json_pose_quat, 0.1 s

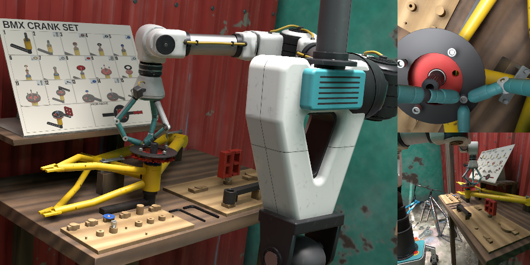R 591 -33 125, 0 0 -100, 99 14 0, 13, tips 0 -12 167, 11 6 167, -11 7 168. Base. Camera -675 800 531, 76 -61 -22, -60 -79 11
{"arm": {"position": [0.591, -0.033, 0.125], "rotation": [0.002, -0.654, -0.757, 0.001], "gripper": 0.013, "thumb": [0.000, -0.012, 0.167], "index": [0.011, 0.006, 0.167], "middle": [-0.011, 0.007, 0.168]}, "base": [0.000, 0.000, 0.000]}

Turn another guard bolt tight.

{"arm": {"position": [0.590, -0.033, 0.136], "thumb": [0.000, -0.013, 0.167]}}
